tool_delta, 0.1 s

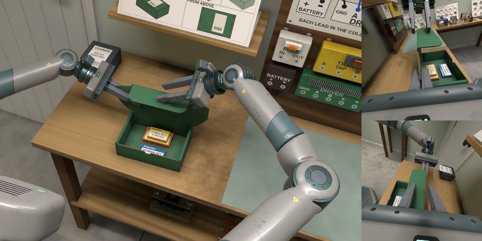R -8 884 825, -76 57 30, 28 -13 95, 40. L -91 975 868, 89 38 -25, -29 3 -96, 2. Base. Camera 1869, 4 78 63, 100 -5 0

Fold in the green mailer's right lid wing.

R498506477498501498496 L500500500500500500498 B500500500
